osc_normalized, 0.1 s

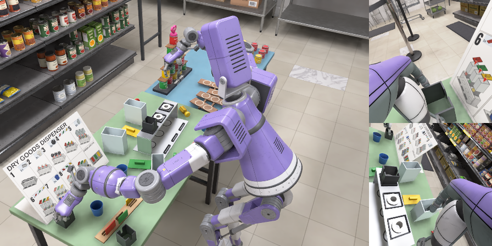R 518 -243 311, 0 0 -100, 64 77 0, 35, tips 15 12 124, 15 81 125, 6 44 74, -10 40 66. L 573 581 52, 30 -1 -95, -2 -100 0, 35, tips 15 -10 125, 15 -76 125, 6 -44 71, -10 -41 62. Base. Camera -240 1123 1248, 34 -69 -63, -89 -46 3

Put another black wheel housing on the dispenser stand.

[0.000, 0.000, 0.000, 0.000, 0.000, 0.000, 0.28, 0.000, 0.000, 0.000, 0.000, 0.000, 0.000, 0.000, 0.000, 0.000, 0.000, 0.000, 0.000, 0.003, 0.000, 0.015, 0.000, 0.000, 0.000, 0.59, 0.000, 0.000, 0.000, 0.000, 0.000, 0.000, 0.000, 0.000, 0.000, 0.000, -0.003, -0.009, 0.000, 0.000, 0.000]
